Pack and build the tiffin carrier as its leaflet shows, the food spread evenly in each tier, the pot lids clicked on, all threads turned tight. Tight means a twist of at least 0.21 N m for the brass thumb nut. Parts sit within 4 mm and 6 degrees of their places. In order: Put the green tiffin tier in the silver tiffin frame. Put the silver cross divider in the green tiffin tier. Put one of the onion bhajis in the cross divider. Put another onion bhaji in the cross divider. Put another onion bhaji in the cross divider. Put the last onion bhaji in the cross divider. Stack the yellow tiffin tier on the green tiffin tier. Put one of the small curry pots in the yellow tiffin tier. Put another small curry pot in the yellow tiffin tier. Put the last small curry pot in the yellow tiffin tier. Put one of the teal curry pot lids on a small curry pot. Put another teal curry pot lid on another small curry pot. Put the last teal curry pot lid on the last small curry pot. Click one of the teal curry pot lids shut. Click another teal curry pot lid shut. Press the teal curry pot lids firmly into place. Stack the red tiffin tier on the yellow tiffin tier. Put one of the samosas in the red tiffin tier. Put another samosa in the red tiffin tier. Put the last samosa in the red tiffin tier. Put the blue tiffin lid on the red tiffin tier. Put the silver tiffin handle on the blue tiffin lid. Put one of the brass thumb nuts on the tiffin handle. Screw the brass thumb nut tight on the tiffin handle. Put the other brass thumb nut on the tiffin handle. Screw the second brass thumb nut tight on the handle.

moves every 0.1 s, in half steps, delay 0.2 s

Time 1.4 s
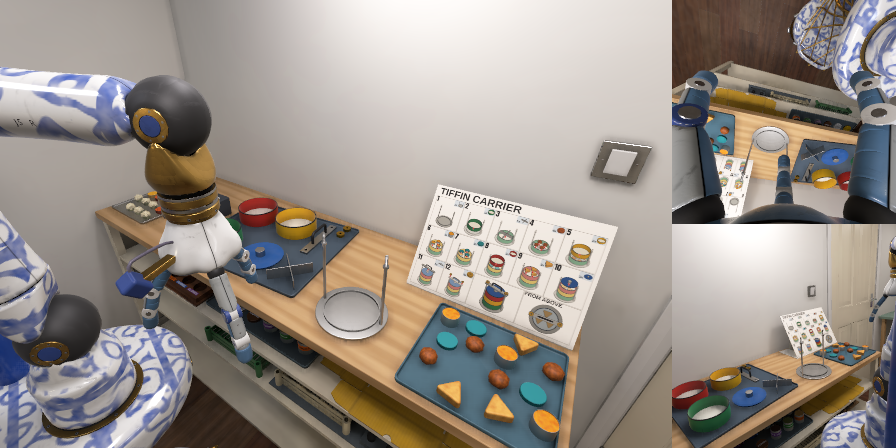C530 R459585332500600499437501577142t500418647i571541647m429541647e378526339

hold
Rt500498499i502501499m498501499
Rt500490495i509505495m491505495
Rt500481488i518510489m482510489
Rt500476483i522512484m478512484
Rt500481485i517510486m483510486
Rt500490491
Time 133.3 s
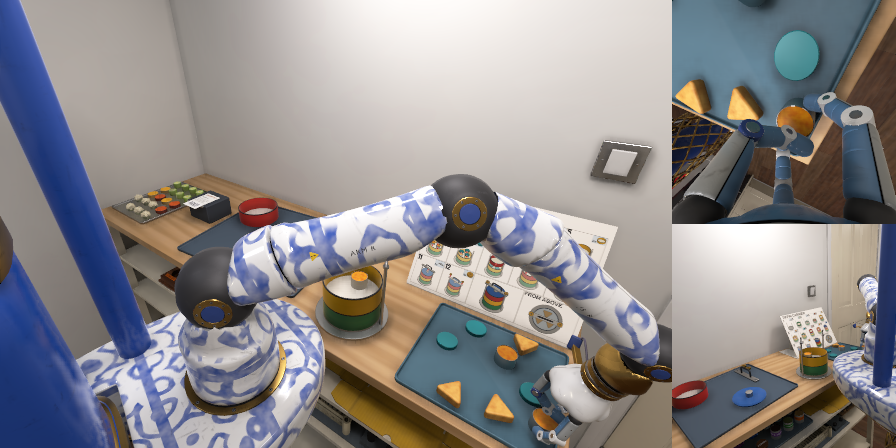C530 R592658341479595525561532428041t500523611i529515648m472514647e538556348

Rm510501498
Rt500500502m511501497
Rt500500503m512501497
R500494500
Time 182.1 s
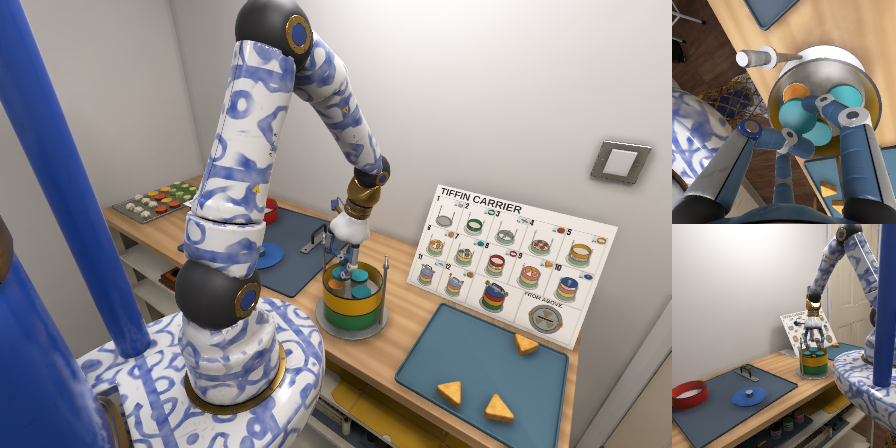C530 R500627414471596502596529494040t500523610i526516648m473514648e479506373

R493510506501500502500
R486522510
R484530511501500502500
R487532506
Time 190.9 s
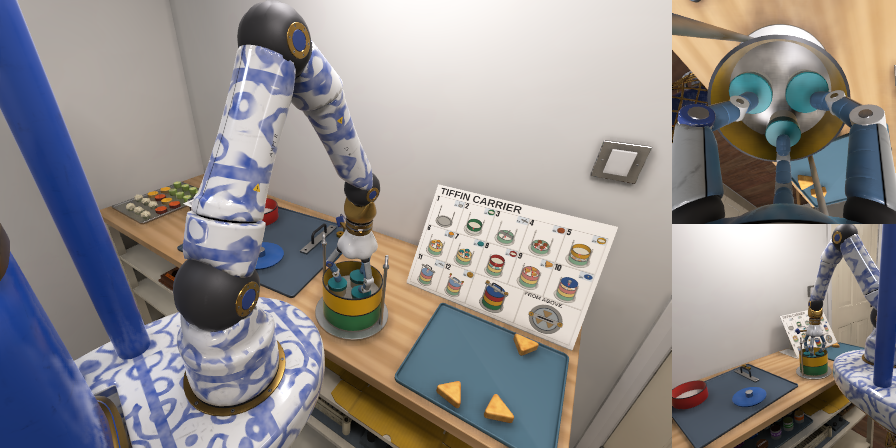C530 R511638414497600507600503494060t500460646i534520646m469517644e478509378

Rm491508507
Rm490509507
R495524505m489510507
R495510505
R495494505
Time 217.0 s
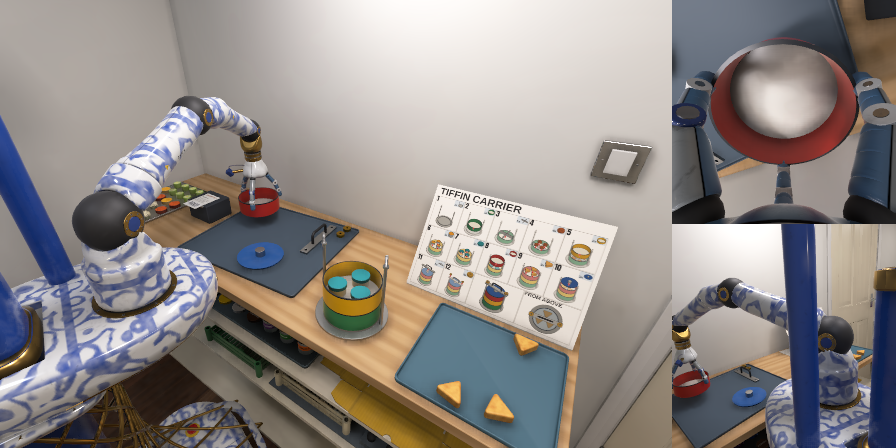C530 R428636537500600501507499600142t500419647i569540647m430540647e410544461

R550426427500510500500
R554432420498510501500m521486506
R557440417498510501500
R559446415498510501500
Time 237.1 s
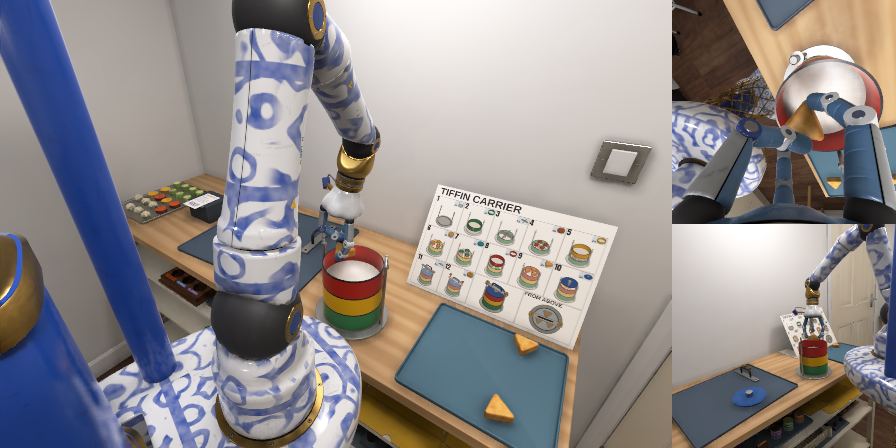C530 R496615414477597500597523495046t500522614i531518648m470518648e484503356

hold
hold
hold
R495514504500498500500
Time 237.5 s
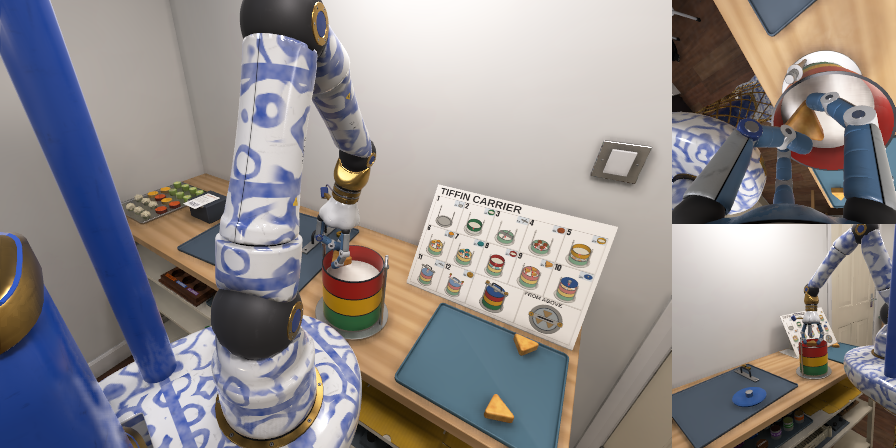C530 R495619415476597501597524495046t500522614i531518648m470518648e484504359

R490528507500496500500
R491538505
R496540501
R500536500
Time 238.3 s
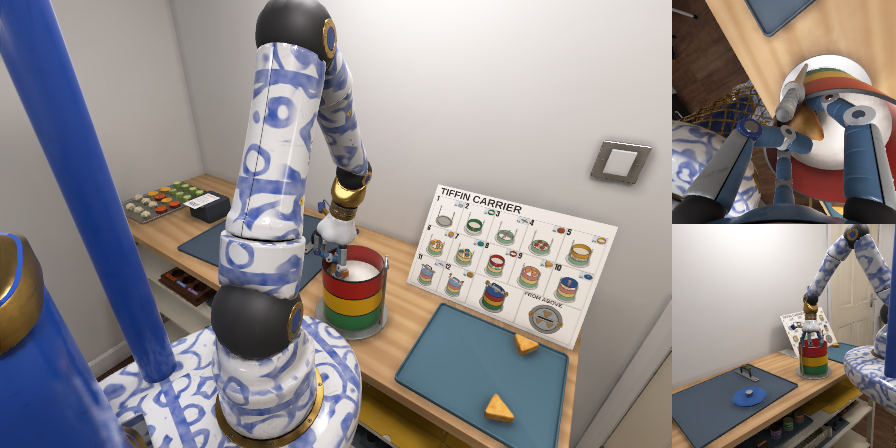C530 R493630416476597501597524496046t500522614i531518648m470518648e487507366

hold
Rt500501499i506504500m494504500
Ri507504500m493504500
Rt500501500i507504501
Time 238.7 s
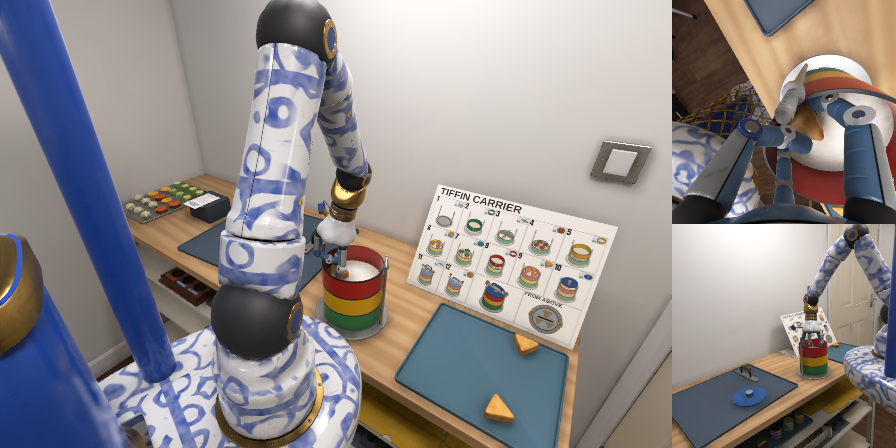C530 R493630416476597501597524496047t500522614i532519648m469518648e487507366

Rt500501501i507503500m493504500
Rt500500502i503501499m496502499
hold
Rt500500498i499500499m500500499
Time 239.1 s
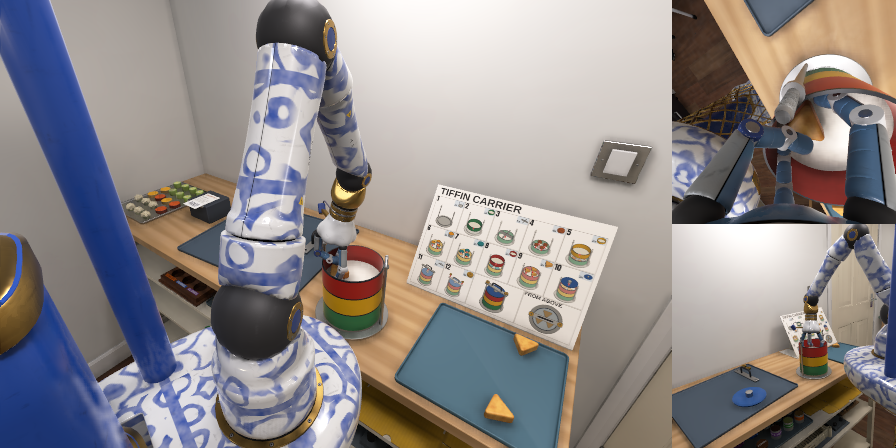C530 R493630416476597501597524496060t500523615i540523648m461523648e487507366

Rt500500498
hold
Rt500499500
hold
Rt500499500
R500494500t500499499
R502470501
R508442500500498500500t500500499
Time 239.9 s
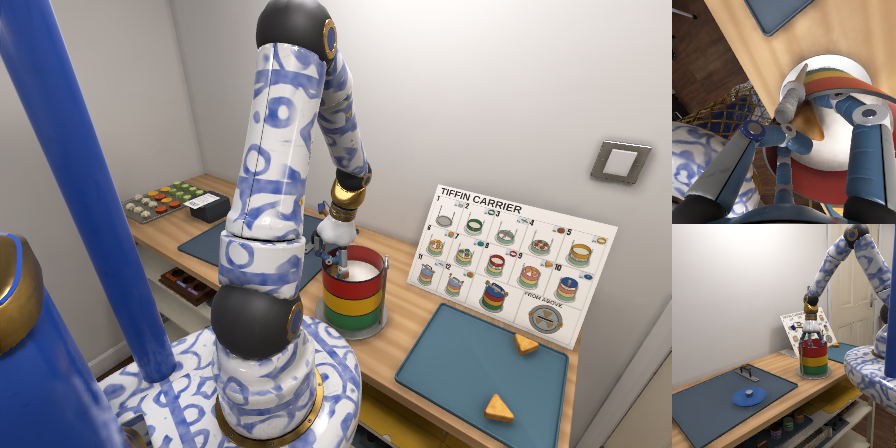C530 R493630416476597501597524496058t500522613i539523647m461523647e486507366

R520418490500494500500t500501498
R535410477499488498500t500501498
R552424458501478498500t500501498
R566442441501468498500t500500498
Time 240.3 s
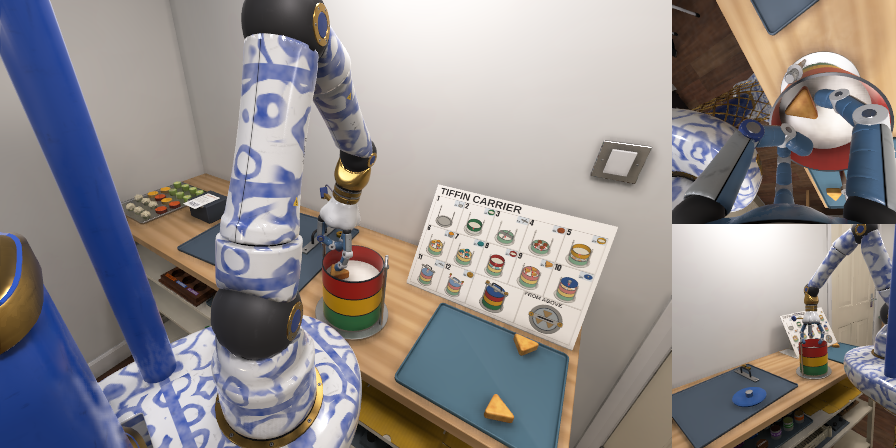C530 R497614414477597500597523501058t500522611i539523647m461523647e484502356

R573462434499464496500t500500499
R576474432499462496500
R578484430499460496500t500500501
R575492429499462496500
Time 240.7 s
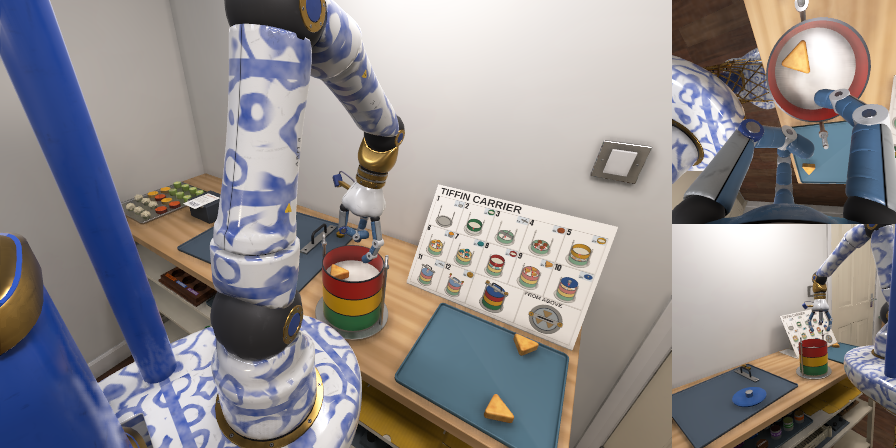C530 R512605401480598496595520524059t500523610i539523647m461523647e484500347

R575498429499462496500t500501502
R575502429499462496500
R576508431498462499500
R578512430498462499500t500500499
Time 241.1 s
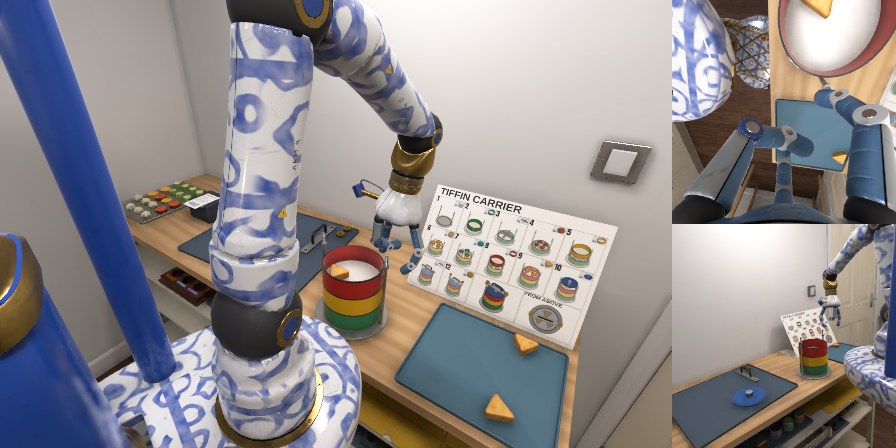C530 R526604387483598493587518546059t500523611i539523647m461523647e485500344

R576520431498460499500t500499499
R575526429497460497500
R578532430497462497500t500500499
R578538430496462499500
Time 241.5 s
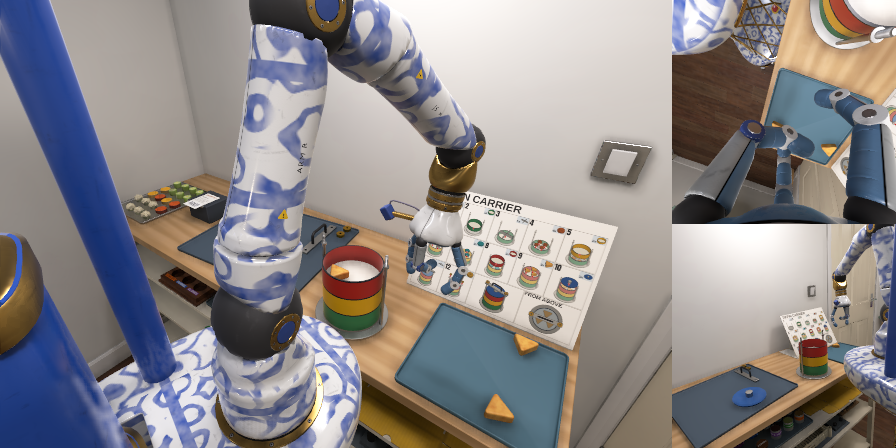C530 R543607371487598487568519571059t500523611i539523647m461523647e492501345

R576548431496462499500t500501500
R574556431496462499500t500500501
R571564434496464499500t500500502
R565572438496468499500t500500502
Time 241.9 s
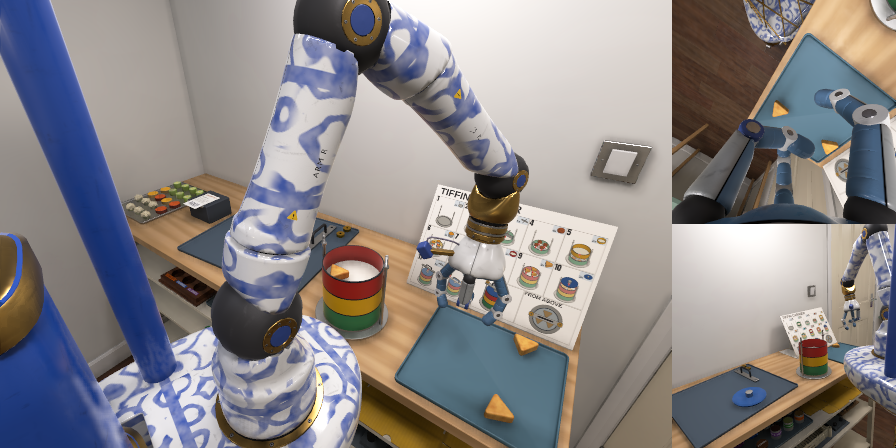C530 R559617356490598482547521586059t500523611i539523647m461523647e503505349

R559582446496470501500t500500503
R551590452498474501500t500500502
R541598463498480499500t500500499
R529596471498486499500t500499499e562556522
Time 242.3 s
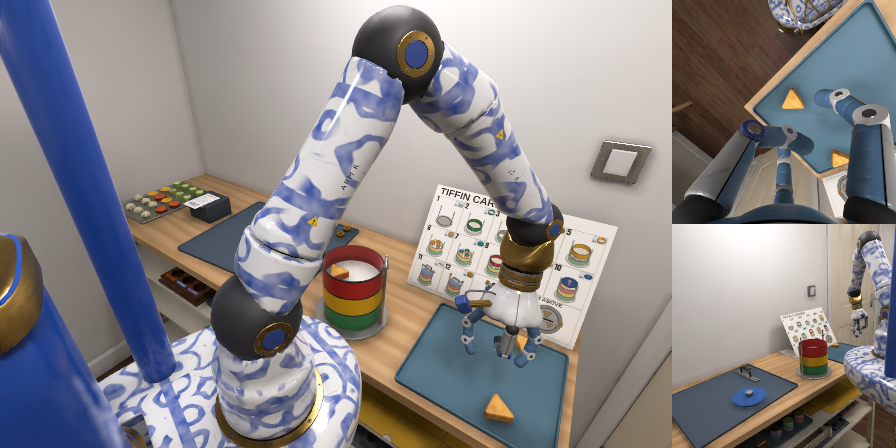C530 R571633344492597478528523593059t500523614i539523647m461523647e519514352

R516580485499490498500
R506560492499494498500t500500498
R501534496t500500499
hold
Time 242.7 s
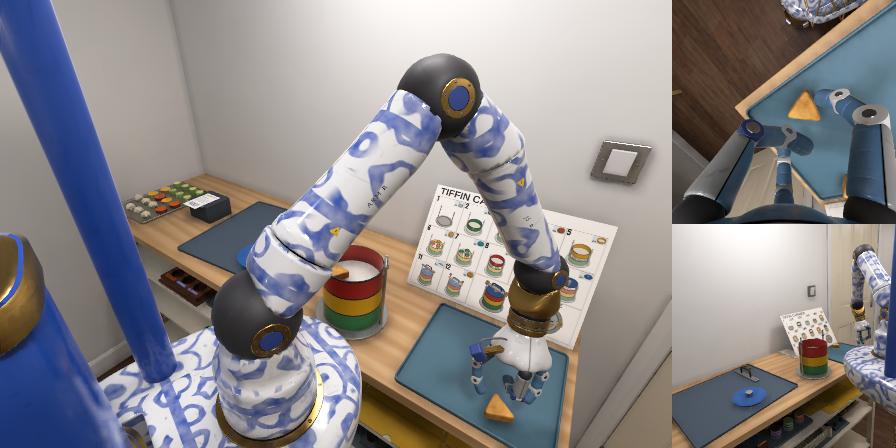C530 R575650340494597477521524595059t500523612i539523647m461523647e529524355

hold
Rt500500499
R500502500t500499499
R500516500
R499532498t500499499
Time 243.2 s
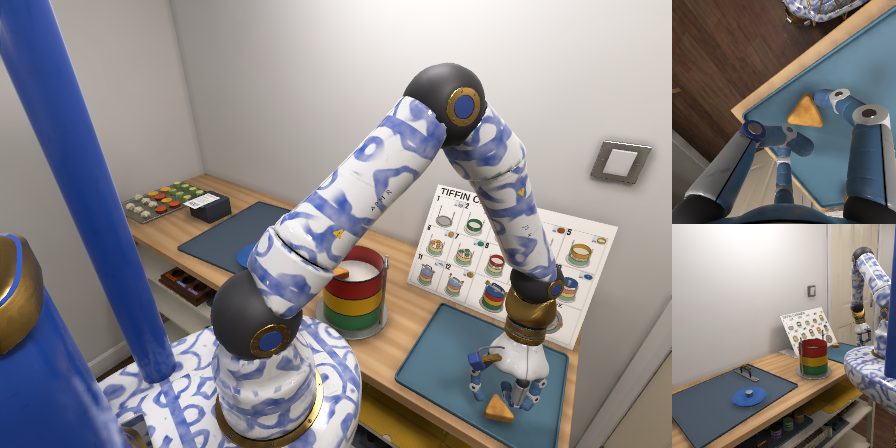C530 R575652340495597476521524595059t500523611i539523647m461523647e530525355

R499536498500498500500t500500498
R499530498t500501498
R498518499
hold
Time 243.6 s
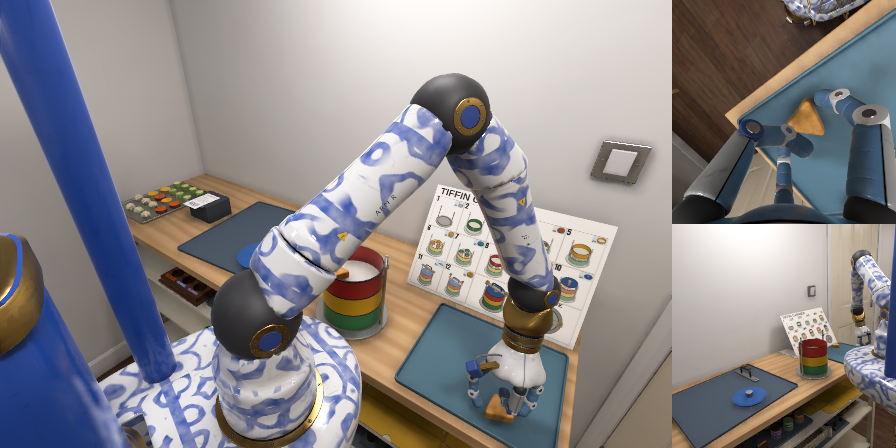C530 R575658340495597476520524595058t500522609i539523647m461523647e534529356

R500500500
Rt500500501
Ri493496499m506496500
Rt500500502i493496500
Rt500500502i494496500
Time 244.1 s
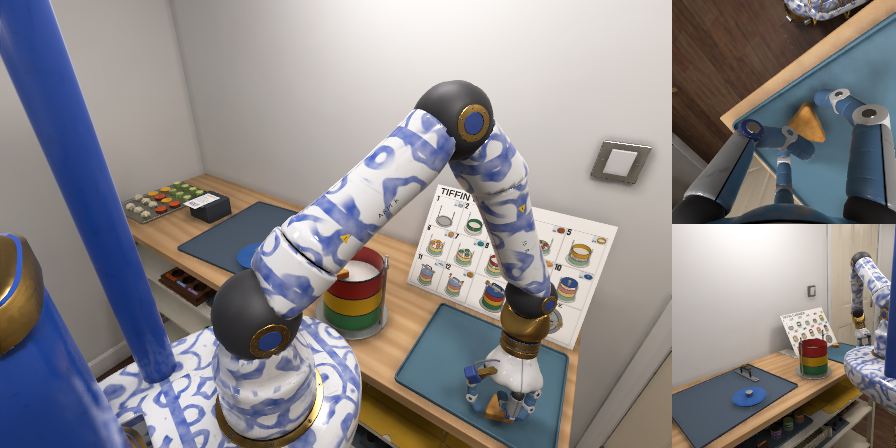C530 R575659340495597476520524595059t500523609i539523647m461523647e534529356

Rt500500502i495497500m506497500
Rt500500502i495497500m506497500
Rt500500503i494497500m506497500
Rt500500503i493497499m507497499
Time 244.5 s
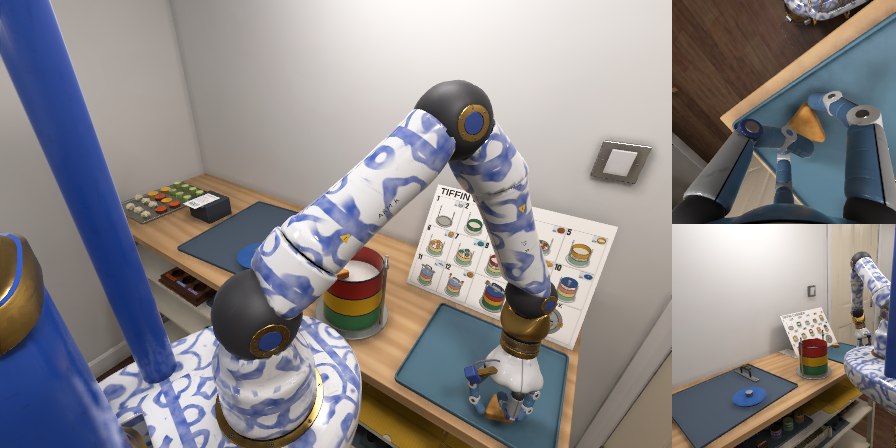C530 R575659340495597477520524595049t500523611i532519647m467519647e534529356

Rt500500504i492497499m508498499
Ri490498498m510498498
Rm510499498
Rt500500499i489500498m511500498
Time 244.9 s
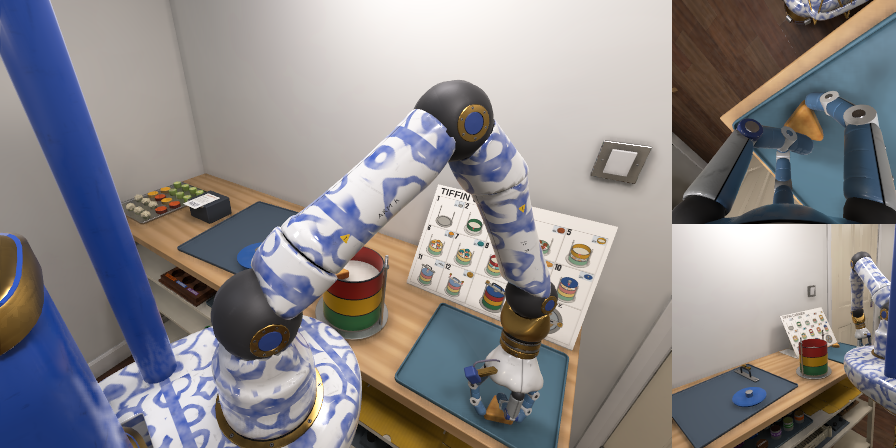C530 R575659340495597477520524595046t500523615i531516647m469517647e534529356

hold
hold
R499470502
R495440505
R487412512500496500500
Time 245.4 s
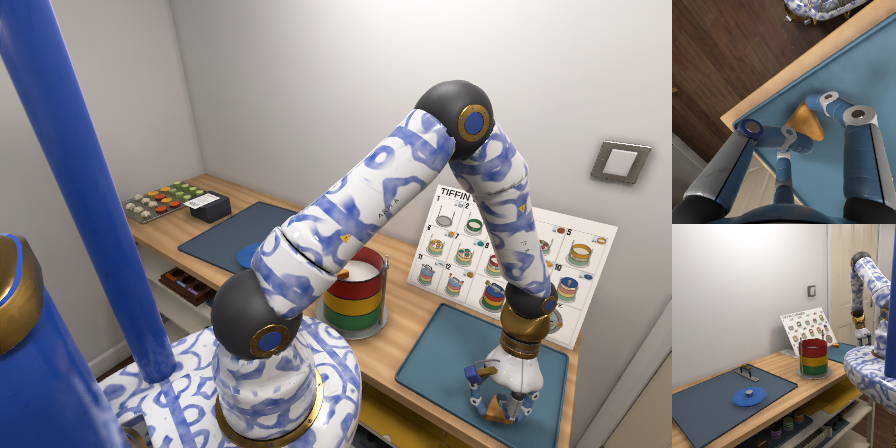C530 R575659340495597476520524595046t500523615i531517648m469517647e534529356

R479400521500494500500
R471396529500492500500
R463400538501488502500
R455406546501486502500
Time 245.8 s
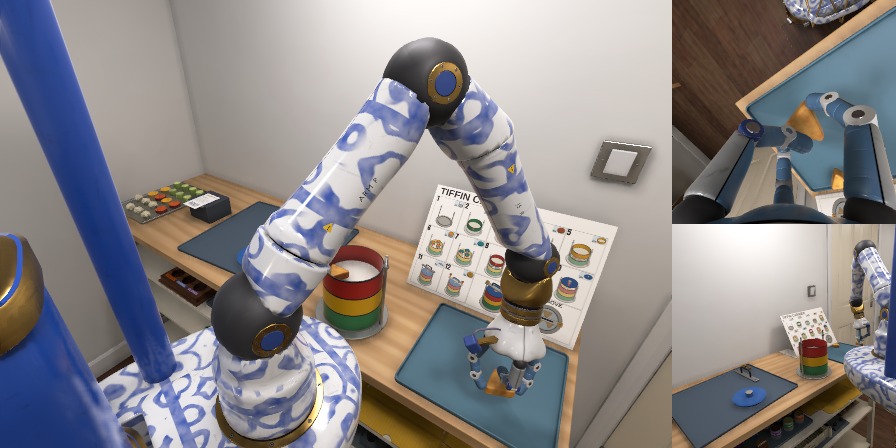C530 R571637344497597477516524596046t500523615i531517648m469518647e519515353

R449414554501484502500
R442420558501482502500
R439428563501480502500
R434436569501478502500
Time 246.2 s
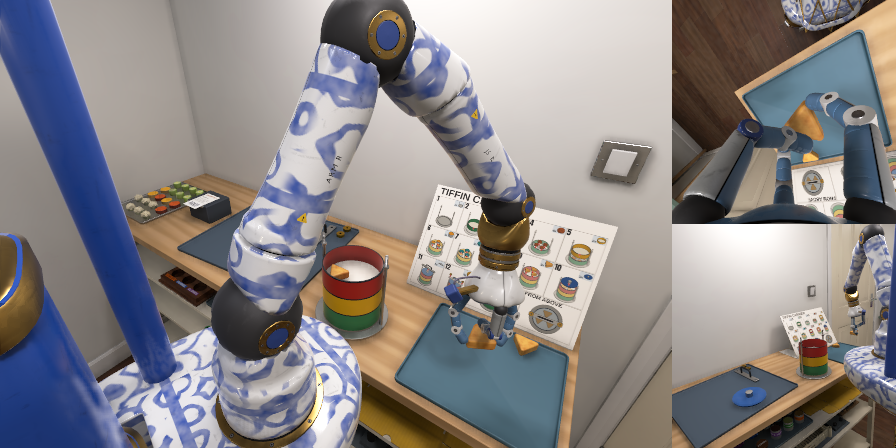C530 R561619355500597477505523597046t500523615i531517648m469518647e502505348

R431444572501478502500
R428452575501478502500
R426460577499476502500
R423468578499476502500
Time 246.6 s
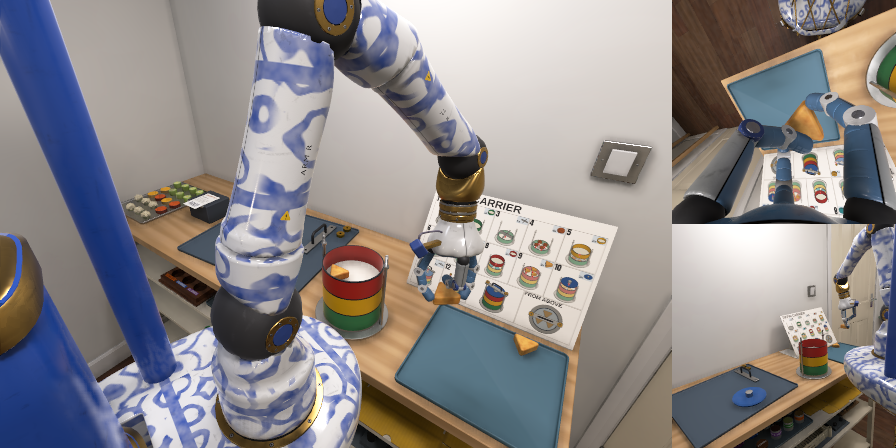C530 R547606370504597478490523597046t500523615i531517648m469518647e490500344

R423474580501476502500
R422482583501474502500
R420492583499474502500
R423506580499476502500
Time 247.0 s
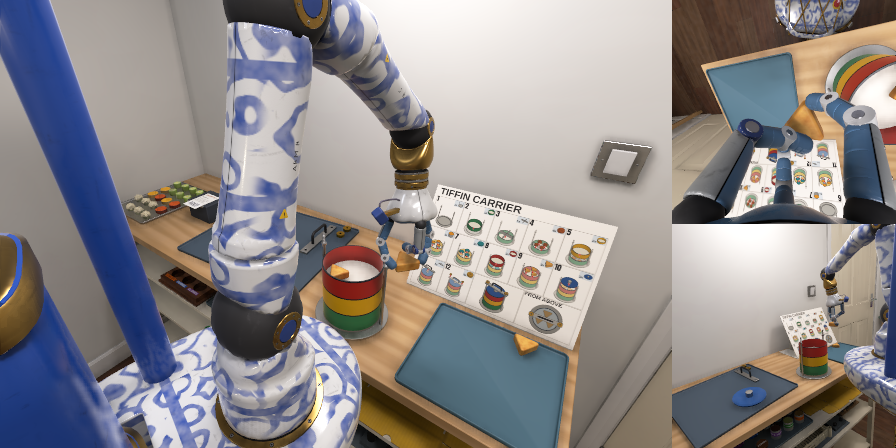C530 R531601386507597478473523593046t500523615i531517648m469518647e484499343

R429524572499478502500
R448554552500482500500
R470580532500490500500
R487576514502496501500
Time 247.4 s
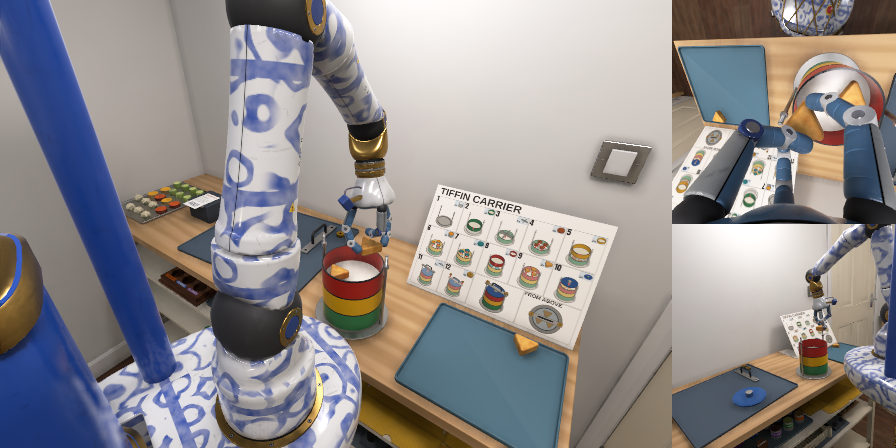C530 R518604400510597478459525588046t500523615i531517648m469518647e484500349

R495560505502498501500
R500530500
R499510498
hold
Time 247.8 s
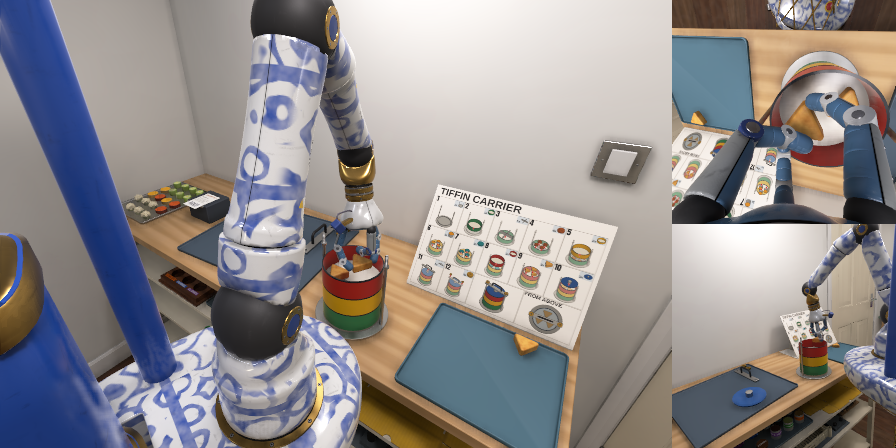C530 R516618403511597478456524587046t500523615i531517648m469518647e487504358

hold
R504512493
R506528486500498500500
R504538486
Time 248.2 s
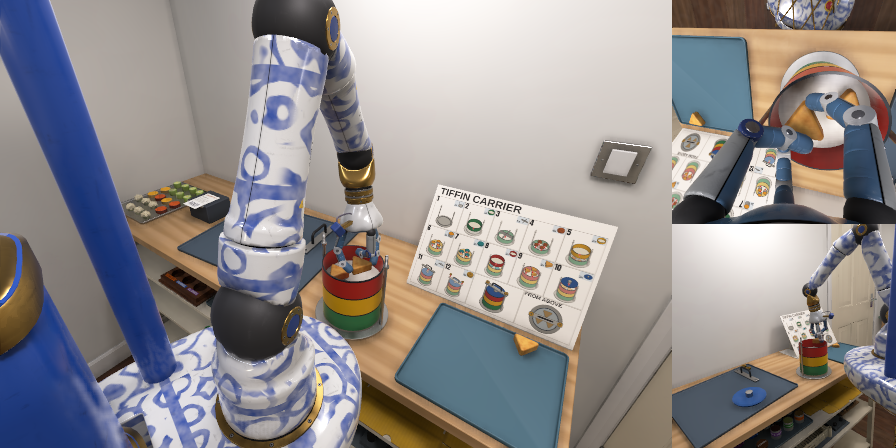C530 R516620403511597479456524587046t500523615i531517648m469518647e488504359

R502540493
R501536498
R499528498
R499516498
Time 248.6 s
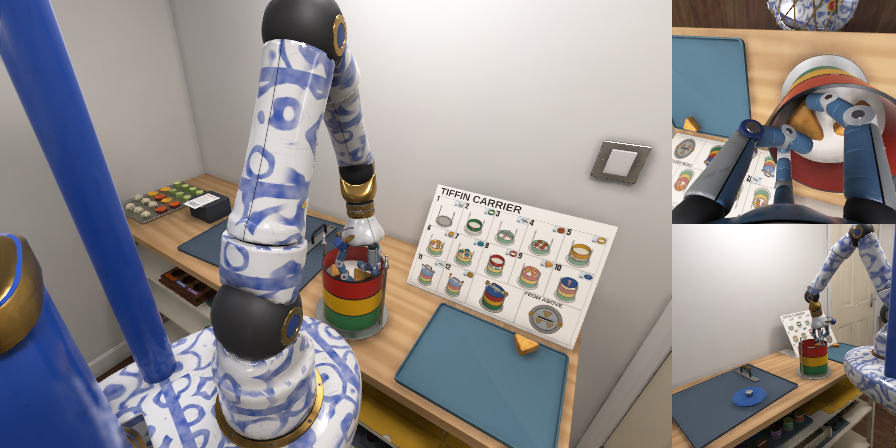C530 R517628401511597478455524586046t500523615i531517648m469518647e490506363

hold
hold
hold
Rt500500501i506504500m494504500
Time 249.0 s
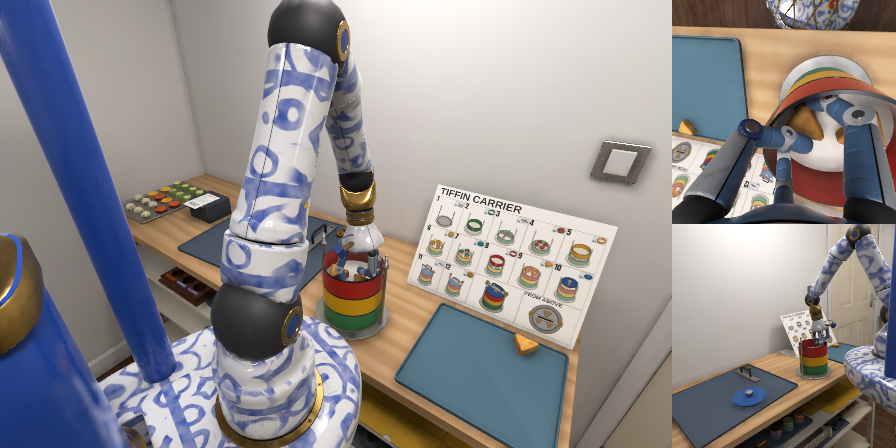C530 R517630401511597479456524586046t500523615i531517648m469518647e490507364

Rt500500499i507504500m493504500
hold
Rt500500499i507504500m493504500
Rt500500501i504502500m497502500
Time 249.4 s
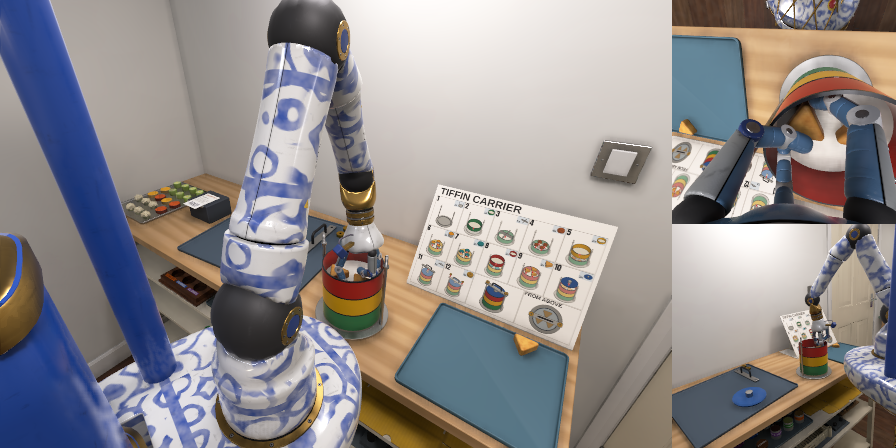C530 R517630401511597479456524586055t500523614i536521648m464521647e490507364

Ri502501499m499501499
Rt500500498
Rt500500498
hold
Rt500500498
hold
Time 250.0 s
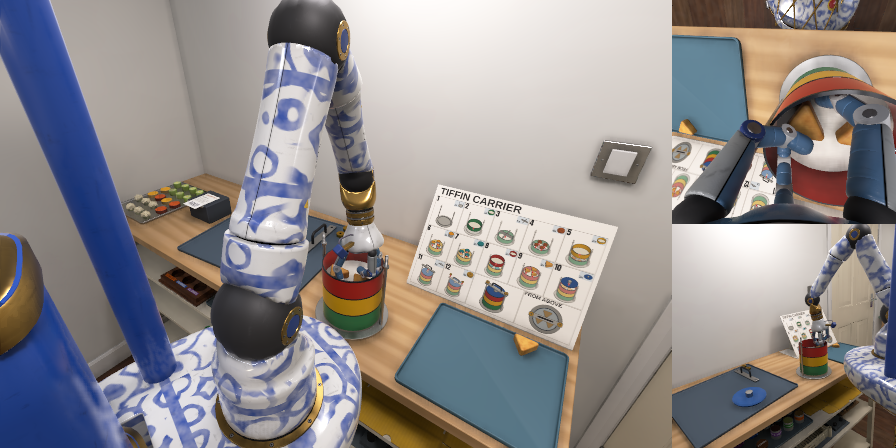C530 R517630401511597479455524586059t500523612i539522647m461523647e490507364

Rt500499499
R501494502
R499472504t500499500
R497444505t500500499
R500418506t500500498
R510404507
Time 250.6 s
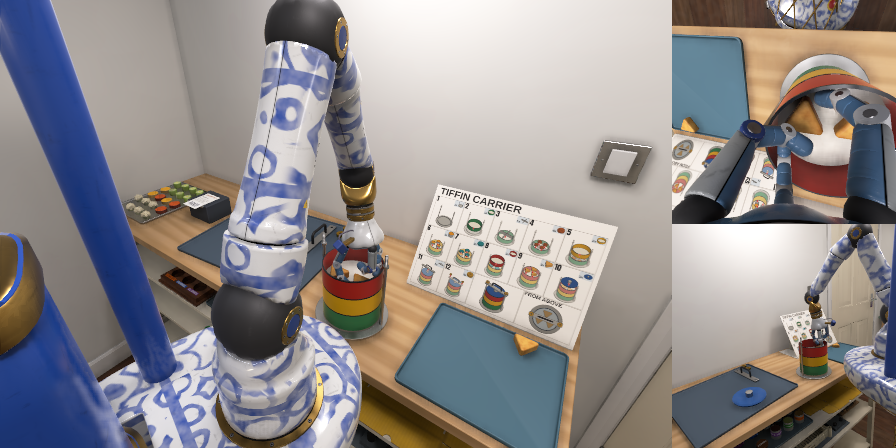C530 R516624401511597479455524586058t500522611i539522647m461523647e489505361

R539410499500502500500t500500498
R569426487t500500498
R593454477498504501500
R605480476
